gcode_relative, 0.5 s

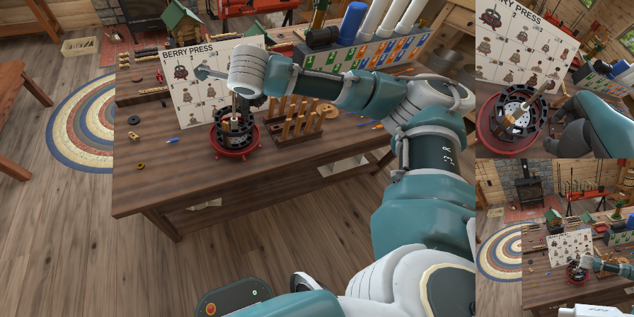R 552 -184 229, 2 -1 -100, 87 -49 2, 12, tips 15 28 124, 15 67 126, 7 43 74, -10 40 66, -22 39 59. Base. Camera 123 -25 629, 55 -17 -82, -29 -96 0

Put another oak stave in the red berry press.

G91 G1 X53.2 Y-77.7 Z-29.1 A0.2 B0.5 C13.9 S12.5
